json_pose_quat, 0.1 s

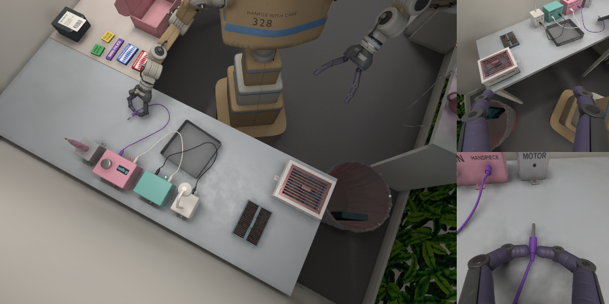R 278 -646 7, 53 -55 -65, -72 -70 0, 9, tips 0 -13 128, 0 12 128. L 372 154 310, 43 -53 -73, -83 -55 -9, 126, tips 0 75 146, 0 -74 147. Base. Camera 786 -270 1087, -25 4 -97, 9 100 2
{"right": {"position": [0.278, -0.646, 0.007], "rotation": [0.163, 0.835, -0.354, 0.388], "gripper": 0.009, "thumb": [0.000, -0.013, 0.128], "index": [0.000, 0.012, 0.128]}, "left": {"position": [0.372, 0.154, 0.310], "rotation": [0.136, 0.811, -0.456, 0.339], "gripper": 0.126, "thumb": [0.000, 0.075, 0.146], "index": [0.000, -0.074, 0.147]}, "base": [0.000, 0.000, 0.000]}

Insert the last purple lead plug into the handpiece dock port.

{"right": {"position": [0.278, -0.647, 0.001], "rotation": [0.163, 0.835, -0.353, 0.389], "gripper": 0.005, "thumb": [0.000, -0.012, 0.128], "index": [0.000, 0.008, 0.127]}}
